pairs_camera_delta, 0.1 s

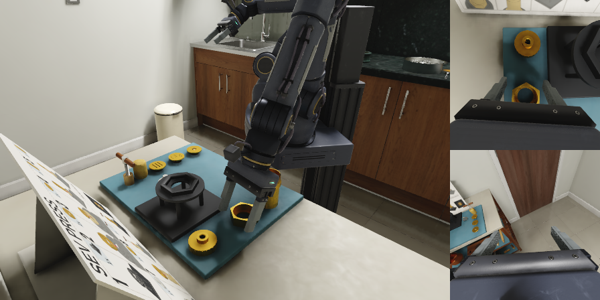R -54 -458 1219, -73 68 -6, -39 -34 86, 110. L 25 143 639, -31 93 21, -63 -36 68, 76. Base. Camera 1248, 0 -88 -47

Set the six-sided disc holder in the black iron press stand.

R: position x=+0 y=+0 z=+0 | L: position x=+5 y=-2 z=+6 rotation rx=+4.2 ry=+2.0 rz=-4.8 | base forward=+0 left=+0 turn_left=+0.0
